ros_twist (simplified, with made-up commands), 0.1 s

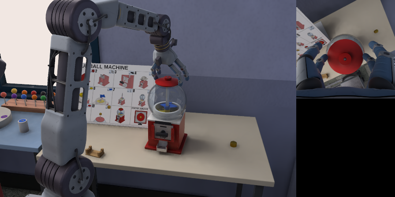R 834 -236 309, 36 -16 -92, -41 -91 0, 118, tips 18 -67 147, 18 67 147, -18 56 148, -18 -59 148. Base. Camera -308 -373 728, 89 18 -41, 19 -98 -1

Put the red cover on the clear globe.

twist: {linear: {x: 0.001, y: 0.000, z: -0.013}, angular: {x: 0.00, y: 0.00, z: 0.00}}
gripper: {position: 0.118}
thumb: {thumb_x: 0.000, thumb_y: 0.000, thumb_z: 0.000}
index: {index_x: 0.000, index_y: 0.000, index_z: 0.000}
middle: {middle_x: 0.000, middle_y: 0.000, middle_z: 0.000}
ring: {ring_x: 0.000, ring_y: 0.000, ring_z: 0.000}
cmd_vel: {linear: {x: 0.000, y: 0.000}, angular: {z: 0.00}}
